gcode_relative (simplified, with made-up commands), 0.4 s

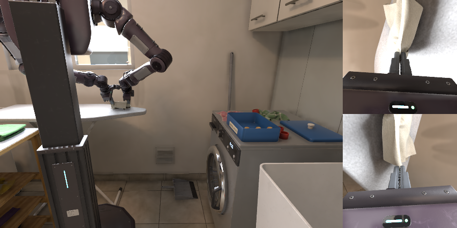R 458 -274 93, 62 -5 -78, 77 -15 62, 2. L 481 -156 92, 59 -19 -78, -77 15 -62, 2. Base. Camera -881 -272 407, 93 -22 -30, -24 -97 0

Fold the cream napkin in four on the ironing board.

T1 G91 G1 X-37.8 Y7.5 Z-29.5 A-0.2 B-1.3 C0.4 S0.0
T2 G91 G1 X-37.0 Y7.0 Z-29.3 A-0.2 B-1.3 C0.0 S5.3
